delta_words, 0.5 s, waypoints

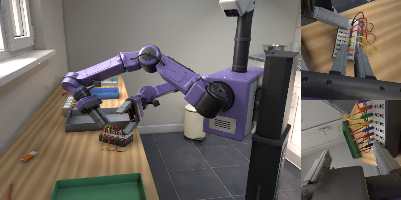R -105 372 931, -42 28 -86, 17 96 23, 90. L -189 386 960, 62 71 -33, -46 0 -89, 20. Camera 459, 0 29 96, 100 0 0

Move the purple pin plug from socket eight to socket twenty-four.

R left 2 down 15 near 1 tipaway 1 tipright 2 open 4 L right 4 down 12 near 4 tipaway 0
